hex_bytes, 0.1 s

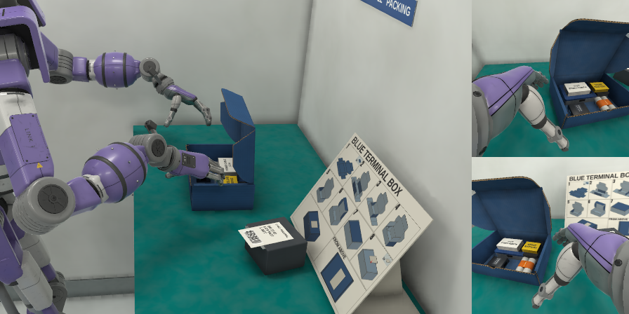R -65 689 1258, 1 79 61, 100 -6 6, 96, tips 15 -22 118, 21 114 120, 4 114 121, -12 114 118. L -110 690 1602, 17 79 -59, -98 6 -20, 96, tips 15 22 118, 21 -113 120, 4 -114 121, -12 -114 118. Base. Camera 1646, 3 45 89, 100 -6 0

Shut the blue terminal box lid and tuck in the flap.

7F78917847FE7AF7930008008188158007D38128007CA8088007C78087FD76C7848177B085A0008017F480E80082E8078008367FB8008397FB800800800
